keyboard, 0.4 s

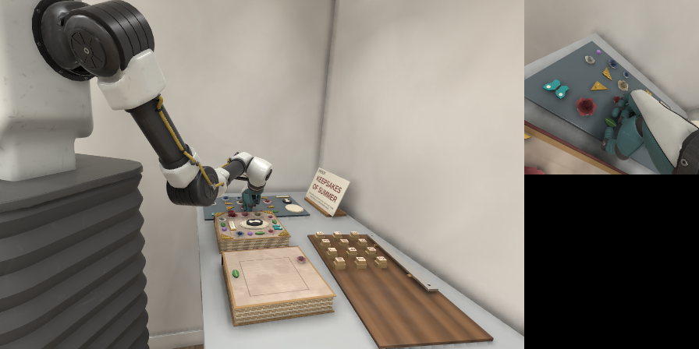R -37 392 998, 0 100 0, -24 0 97, 11, tips 18 28 106, 18 65 108, 7 44 74, -10 40 66, -21 39 59. Base. Camera 398, 1 23 97, 100 -5 0

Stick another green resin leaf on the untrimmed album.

> x9 thumb 0 3 0 index 1 -6 0
